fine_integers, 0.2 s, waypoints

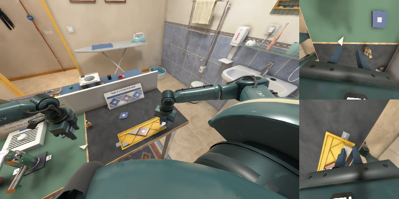R 355 -277 886, 0 0 -100, -80 -60 0, 21. L 497 168 942, -1 0 -100, 97 -23 -1, 45. Base. Camera 101 -40 1407, 63 -35 -69, -48 -88 0
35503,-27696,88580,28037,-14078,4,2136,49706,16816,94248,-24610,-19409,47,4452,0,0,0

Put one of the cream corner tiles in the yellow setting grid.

35533,-27812,88557,28013,-14159,28,1451,49710,16823,94268,-24610,-19407,44,4452,-4,0,0
